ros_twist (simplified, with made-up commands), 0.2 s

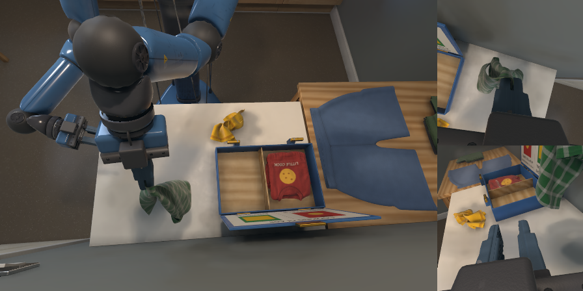R 498 -221 273, 20 95 -24, 98 -20 0, 22. L 678 -33 539, 50 -1 -87, 11 -99 8, 2. Base. Camera 751 64 947, -31 9 -95, 6 100 7

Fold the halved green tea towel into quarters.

right_twist: {linear: {x: 0.000, y: 0.000, z: 0.000}, angular: {x: 0.00, y: 0.00, z: 0.00}}
right_gripper: {position: 0.022}
left_twist: {linear: {x: 0.007, y: -0.002, z: -0.004}, angular: {x: 0.22, y: 0.04, z: -0.39}}
left_gripper: {position: 0.000}
cmd_vel: {linear: {x: 0.000, y: 0.000}, angular: {z: 0.00}}
